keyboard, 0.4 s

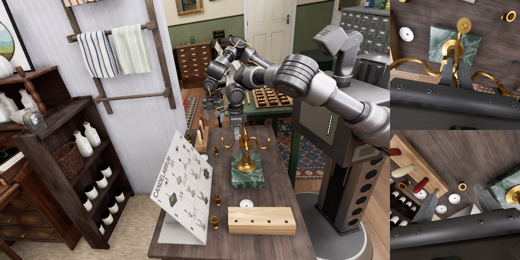R 25 577 1057, 0 100 0, 85 0 -53, 76. L 111 548 813, -1 100 0, 14 1 99, 11. Base. Camera 780, -8 51 85, 99 15 0

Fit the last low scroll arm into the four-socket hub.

L> d1 f10 j2 x11
